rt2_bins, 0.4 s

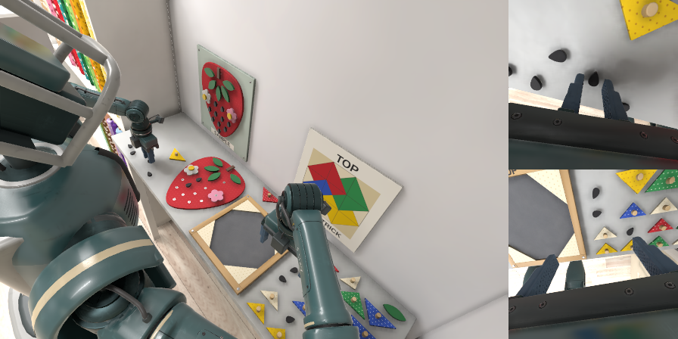R 369 -288 169, 1 0 -100, 8 -100 0, 110. L 318 363 26, 0 1 -100, 8 -100 -1, 28. Base. Camera 79 -434 742, 52 49 -70, 75 -66 9

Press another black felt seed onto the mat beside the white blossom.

0 128 128 128 128 128 128 0 127 127 117 128 128 128 200 128 128 128
